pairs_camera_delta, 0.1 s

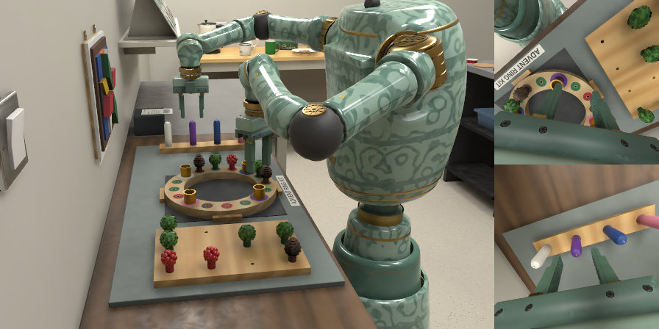R -178 -164 1578, 0 93 36, 100 -3 7, 48. L 27 -2 1135, 0 93 37, -64 28 -71, 48. Base. Camera 557, 0 -93 -36

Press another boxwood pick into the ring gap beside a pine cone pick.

R: position x=+0 y=+0 z=+0 | L: position x=-8 y=+18 z=-48 rotation rx=-0.3 ry=+0.0 rz=-0.1 | base forward=+0 left=+0 turn_left=+0.0
